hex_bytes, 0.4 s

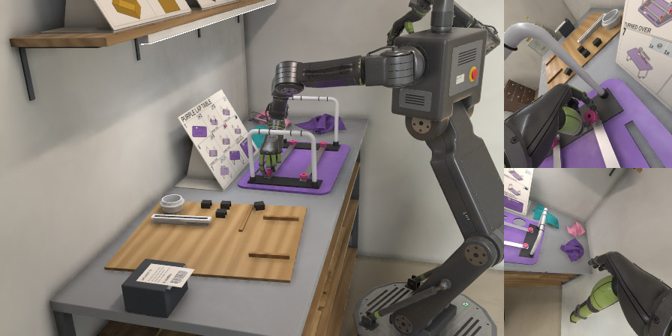R 582 332 2112, 1 100 -1, -70 1 72, 96, tips 15 -12 123, 21 106 124, 4 106 125, -13 107 122, -28 104 102. L 25 698 1753, 0 100 0, 32 0 95, 4, tips 1 -33 124, 28 -60 126, 7 -45 69, -10 -42 62, -21 -40 56. Base. Camera 742, -2 36 93, 100 5 0

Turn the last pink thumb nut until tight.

800800800800800800000800800800800800800800800800800800800800800800800800800800800800DDD7FD8BB80E80875281A800800800800800800800800800800800800
